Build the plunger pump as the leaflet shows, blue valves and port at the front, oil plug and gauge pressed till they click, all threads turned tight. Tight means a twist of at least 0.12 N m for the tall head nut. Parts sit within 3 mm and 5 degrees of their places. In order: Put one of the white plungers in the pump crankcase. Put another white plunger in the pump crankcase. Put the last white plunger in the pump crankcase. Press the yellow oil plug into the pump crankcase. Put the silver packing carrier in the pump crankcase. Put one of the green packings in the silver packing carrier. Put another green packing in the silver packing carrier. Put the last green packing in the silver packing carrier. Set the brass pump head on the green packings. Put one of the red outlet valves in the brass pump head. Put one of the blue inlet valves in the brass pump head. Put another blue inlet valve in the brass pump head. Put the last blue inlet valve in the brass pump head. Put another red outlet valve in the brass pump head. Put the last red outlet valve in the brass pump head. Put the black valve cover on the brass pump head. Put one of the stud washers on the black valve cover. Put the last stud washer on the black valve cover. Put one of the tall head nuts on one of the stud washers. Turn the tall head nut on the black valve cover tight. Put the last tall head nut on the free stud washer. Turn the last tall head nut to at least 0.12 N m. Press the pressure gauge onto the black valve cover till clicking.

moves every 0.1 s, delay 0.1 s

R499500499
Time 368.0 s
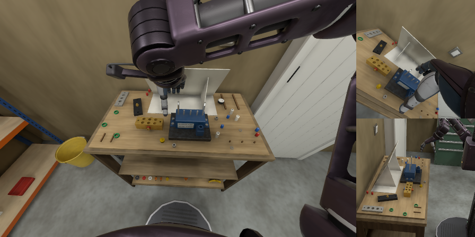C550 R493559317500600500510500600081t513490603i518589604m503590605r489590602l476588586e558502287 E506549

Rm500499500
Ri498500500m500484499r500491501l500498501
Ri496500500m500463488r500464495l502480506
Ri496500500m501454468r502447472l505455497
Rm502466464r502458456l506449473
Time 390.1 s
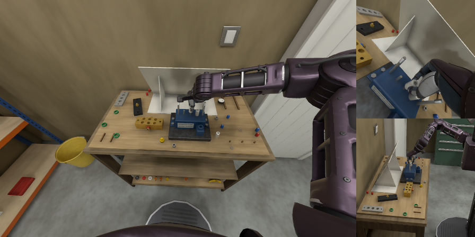C550 R515598351501600501487500599006t513525604i513551606m506538554r492535549l482535544e575532298 E506549

R498513499
hold
R499502499t502508498i501491497r500501499
hold
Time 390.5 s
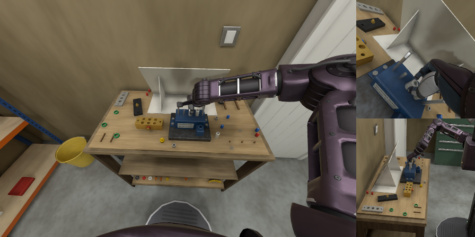C550 R515603351501600501486500599006t512525604i513551606m506538554r492535549l482535544e575534299 E506549

hold
hold
hold
hold
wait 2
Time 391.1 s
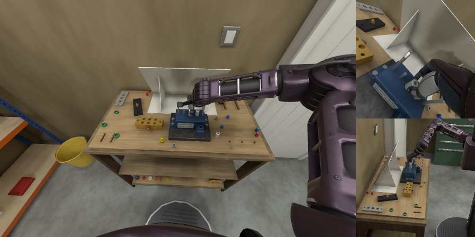C550 R515603351501600501486499599006t513525604i513551606m506538554r492536548l482535544e575534299 E506549

hold
R499499499t500504499i500496499
Rt500499500i500501500
Rt500498500i500502500
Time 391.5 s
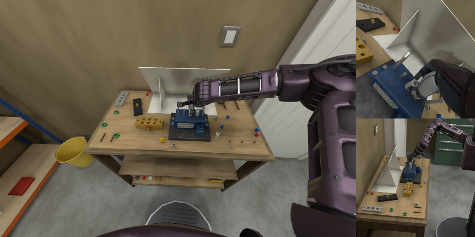C550 R515603351501600501486500599007t513525605i513551606m506538554r492536548l482535544e575534299 E506549

Rt500496500i500504500
Rt500493500i500508500m500500502r500500501l500500501
R498499499t500496500r500499504l500499503
Ri500504500m500498504r500499503
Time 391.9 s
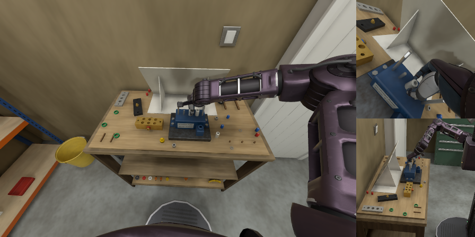C550 R515603351501600501487500599017t513519605i513559606m506538556r492535550l482534545e575534299 E506549

Rm500499506l500500502
R499497499t499499500i499501499r500500502l501499502
R499489499m499501503l501499503
R501479498i500501500
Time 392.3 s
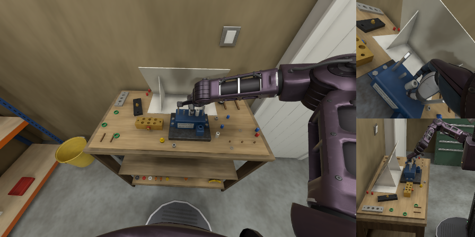C550 R515602351501600501486500599017t513518605i513560605m506536561r492534552l482533548e575534299 E506549

R509468494500501500500m500500501r500500502
R519461489
R528459484500501500500e527477472
R534463480500501500500r500499501e531480467
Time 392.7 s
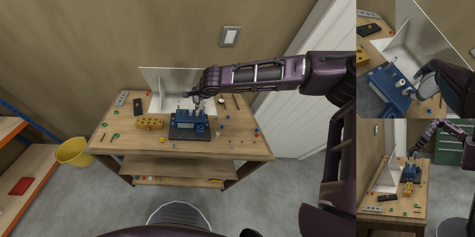C550 R521589348501600501487499599018t513518605i513561606m505537562r492534554l482533550e580528294 E506549

R540479477500502500500e535492466
R542500476e538506467
R536524480499501500500e531518477
R527542485499501500500e523526488
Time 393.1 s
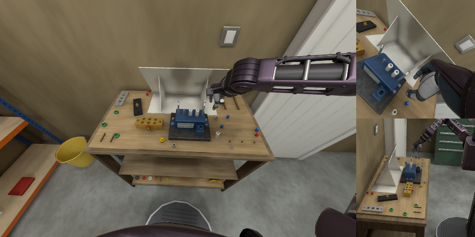C550 R537583340500600502489499599018t512518605i513561606m506536562r492534555l482533550e594524281 E506549

R520552489499502500500e517530495
R518552490e513529496
R516549490
R513544491500501500500e511532496
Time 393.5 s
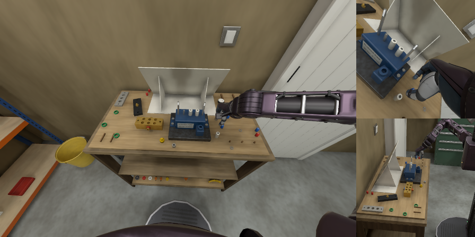C550 R546604335500600500491500600018t512518605i513561606m506536562r492534555l482533550e602535277 E506549

R507533494e507529498
R503521498500501500500e504520499
R500511499
R499505499
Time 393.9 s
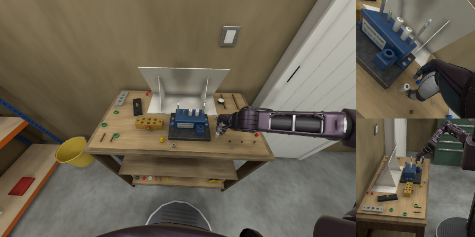C550 R549616333500600500492500600018t512518605i513561606m506536562r492534555l482533550e604546276 E506549

hold
hold
hold
R499508500t500504499i500496499
R500517500t501508498i501491498m500500498r500500498l500500498
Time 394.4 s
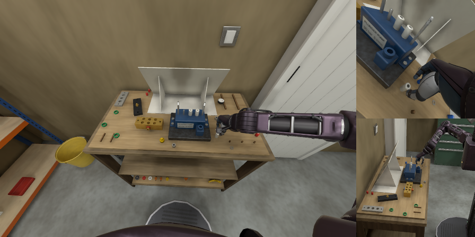C550 R549617333500600500493500600018t512518605i513561606m506536562r492534555l482533550e605547277 E506549

R500521500t500502500i500497500m499500500r500501500l501500500
R499519500t500504500i500496500m500500499r500501499l500500499
R499513499t499501501i499498501m500500501r500500501l500500501
R499505500t500502500i500497500m500500501
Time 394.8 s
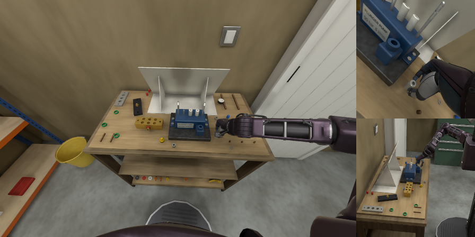C550 R549625334500600500492500600011t513523604i513556605m505536561r492534555l482533549e604552278 E506549

Rt500503500i500496500
Rt500504500i500495500
R499500499t500501500i500499500
Rt501503499i501496498
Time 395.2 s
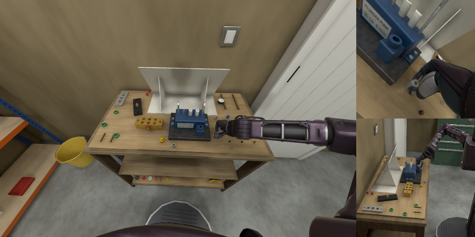C550 R549626334500600500493500600007t513525604i513553606m505536562r492534555l482533550e604553278 E506549

Rt500506498i501492497m500500497r500500498l500500498
Ri501493498l501500498
Rt500507498r500500497l501500498
Rm500500497l501500498
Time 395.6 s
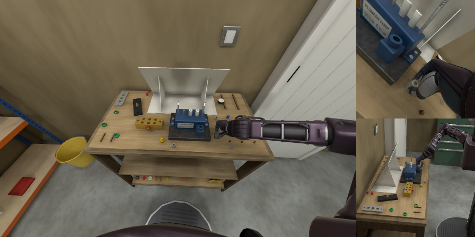C550 R549626334500600500493500600006t513525604i513551605m505537560r492534554l482533548e604553278 E506549

Rr500500498l500500498
Rm500500497r500500498l500500498
hold
R499494500t501506499i501493498m500500498r500501498l500501498
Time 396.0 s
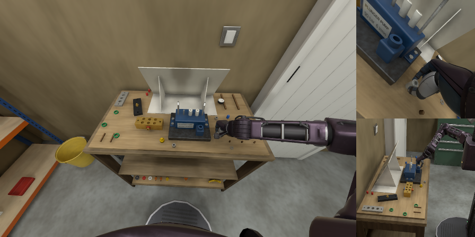C550 R549626334500600500493500600006t513526604i513552605m505537556r492534551l482533546e604553278 E506549

R498485500
R495472501e499483499
R489462503e496475502
R483454506500499500500i501494498m500501499r499501499l500501499
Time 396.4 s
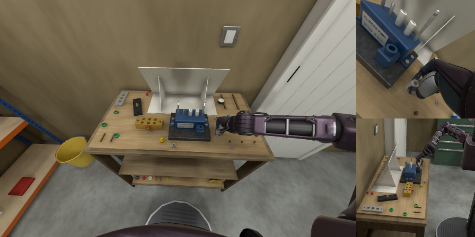C550 R548619334500600500493500600006t513525604i513551605m505537555r492534549l482534544e604550278 E506549

R480450508500498500500
R479449508
R478448508500499499500e485469507
R475452510500499499500e481468509
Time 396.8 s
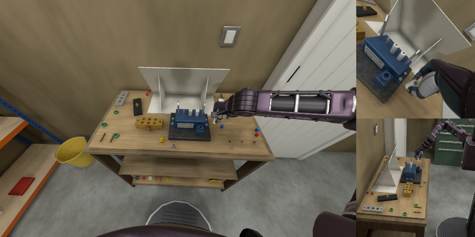C550 R540596338500600500491500600007t513525604i513551605m505538554r491535548l482535543e599535280 E506549

R468458513500498500500
R460471516
R453488519500499500500
R450500521500499500500e457495531
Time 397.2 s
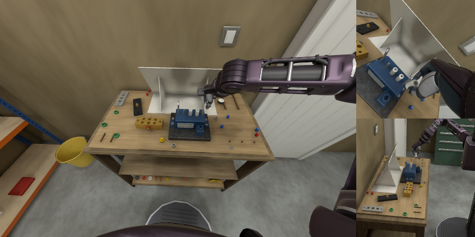C550 R527584343500600500489500599007t513525604i513551605m505538554r491535548l482535543e590527286 E506549

R450506520e456499529
R460510516500499500500e465504522
R474516510
R487516504
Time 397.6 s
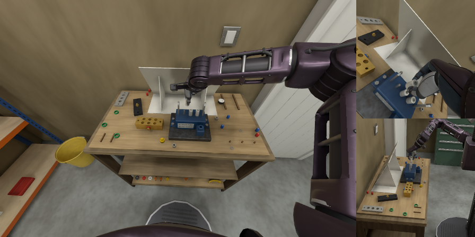C550 R509587350501600499487501599007t513525604i513551605m505538554r491535548l482535543e573527297 E506549

R495513501
R499508500
R499507499
R499506499
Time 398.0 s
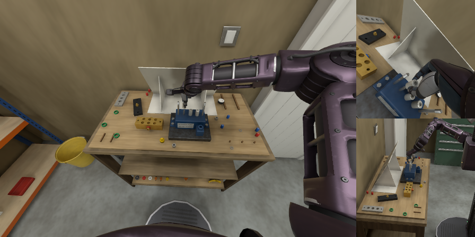C550 R507592351500600500487500599007t513525604i513551605m505538554r491535548l482535543e570530300 E506549

R499504499
hold
hold
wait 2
R499504500498500500500
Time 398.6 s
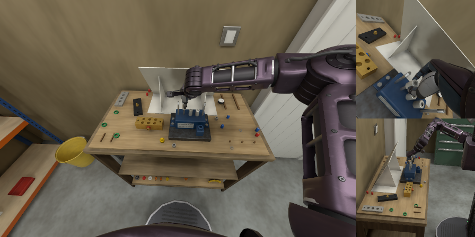C550 R507593351500600500487500599007t513525604i513551605m505538554r491535548l482535543e570531300 E506549

R499507500496500499500
R499509500496500499500
R499509500
R499513499
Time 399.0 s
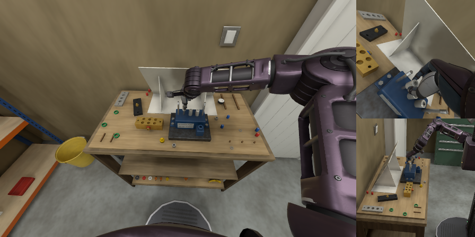C550 R507596351501600495487505599007t513525604i513551605m505538554r491535548l482535543e569533301 E506549

R499516499
R499515499e497506503
R499511499
R499506499
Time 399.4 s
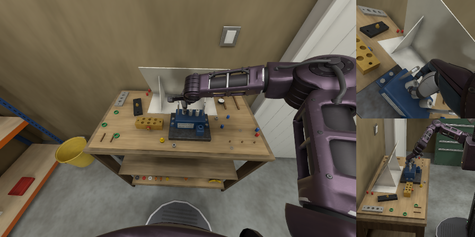C550 R507602351501600495487505599007t513525604i513551605m505538554r491535548l482535543e569536302 E506549

hold
R499500499
hold
hold
hold
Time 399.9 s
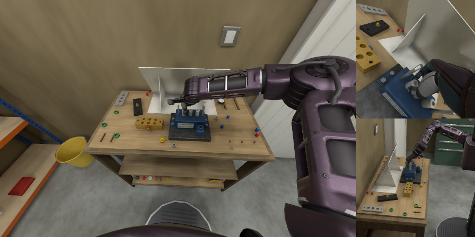C550 R507603351501600495487505599007t513525604i513551605m505538554r491535548l482535543e569536302 E506549

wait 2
Rt500505499i501496499
R499499499t500501500i500499500
Rt500499500i500501500
Rt500497500i500503500
Rt500495500i500505500
Ri500504500
Ri500503500m500499503r500500502l500499502
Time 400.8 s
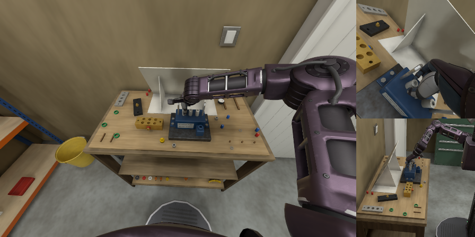C550 R507603351501600495487505599013t513521605i513556605m505538554r491535548l482535543e569536302 E506549

R498498499t500498500i500503500m500499506r500500503l501498503
R498491499t499496500i499506500m500499506r500499503l500499504
R498481499m500500504r500500502
R498474497501498498500t500497500m500500502r500500502l500500503
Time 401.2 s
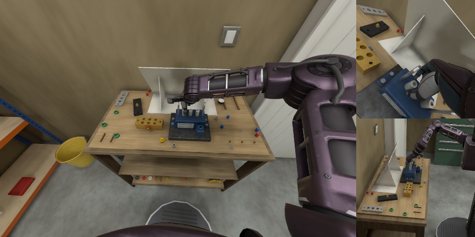C550 R507601351501600495487505599018t513518605i513561605m505536560r491535552l482533547e569536302 E506549

R496471496501495496500m500500502l500500501
R492468493502490493500r500500502l500500501
R488465490503487490500l501500501e490475494
R483469486504486489500l501500501e485474494
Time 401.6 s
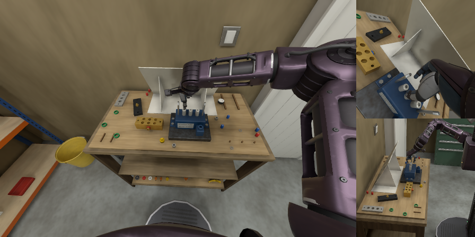C550 R506589349508600498478504597021t513516605i512563605m505536562r491535554l482533549e568529300 E506549

R478475481504486489500r500499501e482477495
R474489477504486490500e478484499
R472502474504487491500
R475514477505487491500r500500501
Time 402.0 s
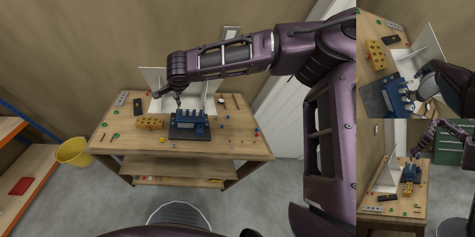C550 R496582341524597508458502591021t513516605i512563605m505536562r491534555l482533550e559519299 E506549

R480522482507487491500
R484531484508486492500
R484538484508485492500
R484542484508484491500e473518511
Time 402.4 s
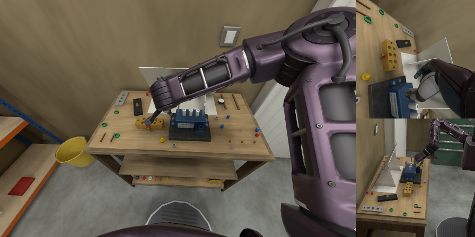C550 R490591335531592522443500582021t513516605i512563605m505536562r491534556l482533550e553521301 E506549

R483543484509484491500e471521511
R484541484509484491500e478532513
R485540484508485492500e482543513
R488535487507488493500e489544511
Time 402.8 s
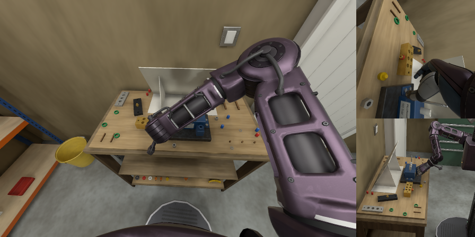C550 R484608329536584541426499567021t513516605i512563605m505536562r491534556l482533550e542531306 E506549

R491530490505491495500e492540507
R494524494503494497500e500535505
R497518497e505532503
R499511499e505524503
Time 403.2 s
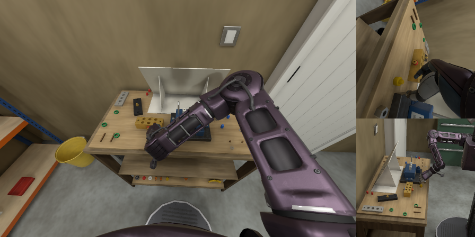C550 R480620326536579550418500558021t513516605i512563605m505536562r491534556l482533550e540550309 E506549

R500506499e505516502
R500502499
hold
hold
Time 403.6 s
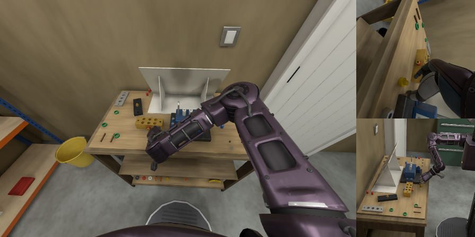C550 R480622326536579550418500558021t513516605i512563605m505536562r491534556l482533550e541554310 E506549

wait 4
R500501500
hold
hold
hold
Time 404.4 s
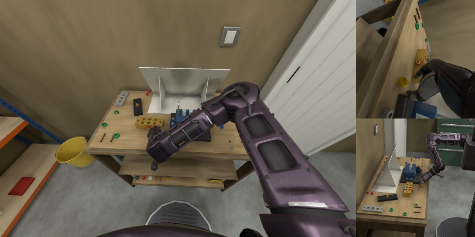C550 R481623326535579550418500558021t513516605i512563605m505536562r491534556l482533550e541554310 E506549

R500508499t500502500i500498500e501513499
R500516498t500507499i501493499m500500498r500500498l500500499e501521499
R501520498t500503500i500497500m500501500r500499500l500499500
R500518499501500500500t500507499i500494499m500500498r500500498l500500499
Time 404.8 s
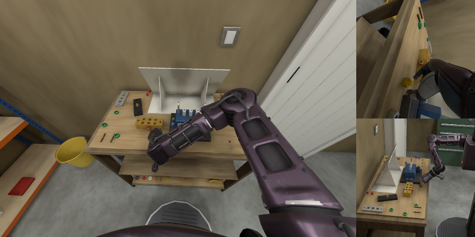C550 R481627326536579550418500558016t513520604i513559605m505536561r491534555l482533549e542559309 E506549

R500512499t500503500i500497500m500500501r500500501l500500501
R499505499t500503500
Rt501502501i500502501
Rt501500500i500500501
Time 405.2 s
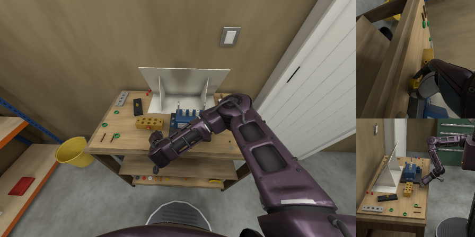C550 R481631326536578551419499558011t512523604i513557605m505536562r491534556l482533550e541563309 E506549

Rt502504499i501495499m500500499r500500499l500500499
Rt501507498i501492498m500500497r500500497l501500498
hold
Rt501508498i501492498m500500497r500500498l501500498
Rt502508498m500500497r500500498l501500498
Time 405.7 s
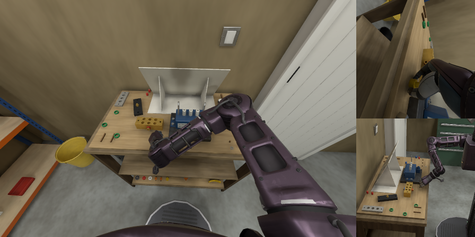C550 R481631326535578551418499558010t512524604i512556605m506536559r492534553l482533548e541563309 E506549

Rr500500498
Rm500500497r500500498l500500498
R501496499
R501486499m500500498r500500498l500500498
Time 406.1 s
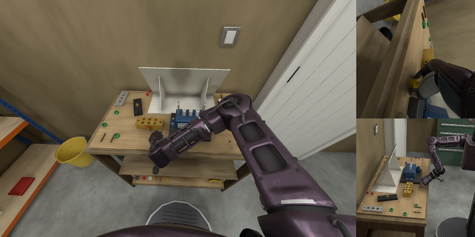C550 R481631326535578551418499558009t512524604i512556605m506537556r492534551l482533546e541563309 E506549

R506478501498501501500t500506499i501493499m500501498r500500498e509481501
R513477502494503504500t500503500i501496500m500501499r500501498l500501499e522477501
R521478503490504508500m500500501r500502500
R529476504487505511500m500500502l500501501
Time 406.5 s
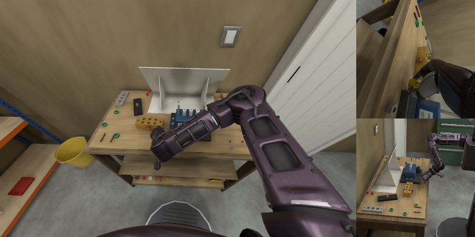C550 R485622326534582545420500560011t512523604i513556605m506537554r492534549l482534544e546556310 E506549

R535473505486505513500m500500502
R536473505485506513500t500505499i500495499r500500501
R535475505485506513500t501506498i501494498e553480478
R534477505485506512500t501507498i501493498m500500499r500500499l500500499
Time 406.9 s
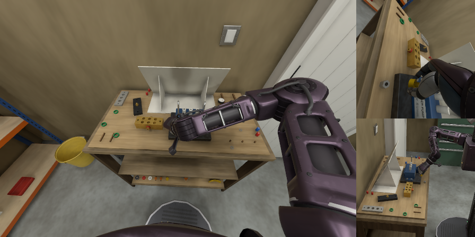C550 R498612328520595525425499566010t512524604i513556606m506537556r492535550l482534545e568548305 E506549

R535479505486505512500t501508498i501492498
R535483505486505513500t500506498i500494498
R537486505487506513500t500505499m500500499
R542491505487506514500i500496499
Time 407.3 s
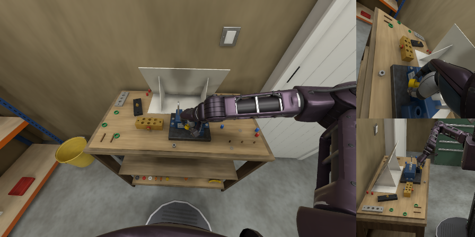C550 R514604330501600502431499573010t512524604i512555605m506537555r492535549l482534544e591543291 E506549

R546495506487506514500i501495499
R548500507487506515500t501507499i501494499
R546504506488505515500t501508498i502492498r500501499
R543509505488505515500i501492498m500500499l500501499
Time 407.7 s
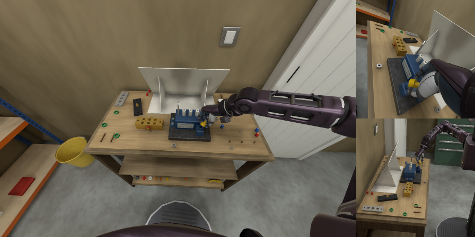C550 R531604332483598487437499578010t512524604i513556605m506537554r492535549l482534544e602546280 E506549

R539512504489505515500t501509498i501491498
R536516504489505515500m500501499r499500499
R536519504489505516500
R535521503490506516500t500507498i501492498
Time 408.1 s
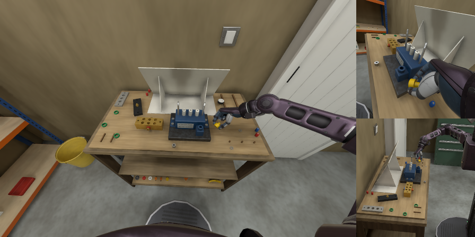C550 R546609334461588474443499582010t512524604i513556605m506538553r491536548l482535543e609556271 E506549

R536523503490506516500t500508498i501491498
R535523504490505516500
R532522504490505516500t501508498
R526520503491505514500
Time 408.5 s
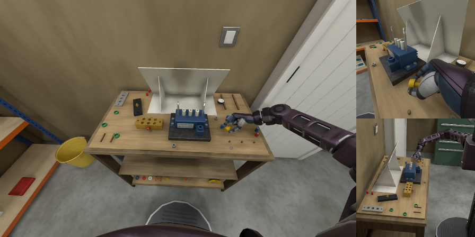C550 R561618336439572466450499586010t512524604i513555605m506538553r491536547l481535543e609566268 E506549

R518518501494503509500e492522505
R510517500497502504500e493520503
R504514500t501507498i501493498e494516502
R501508500t501504499i501495499m500499501e496509501
